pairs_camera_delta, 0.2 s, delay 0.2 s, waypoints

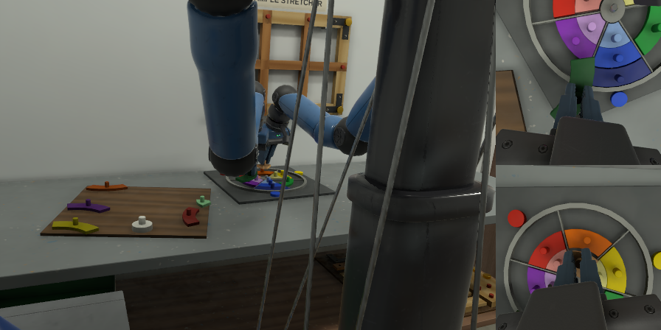R 52 -19 1399, -26 80 54, 82 -11 56, 10. L 7 12 1249, -1 89 45, 98 10 -18, 10. Base. Camera 409, 4 -97 -26

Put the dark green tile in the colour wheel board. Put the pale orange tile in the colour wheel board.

R: position x=+1 y=+17 z=+7 rotation rx=+0.1 ry=+0.5 rz=+0.0 grip=-10 | L: position x=+1 y=+0 z=+0 rotation rx=+0.1 ry=-0.2 rz=-0.2 grip=-10 | base forward=+0 left=-1 turn_left=+0.0
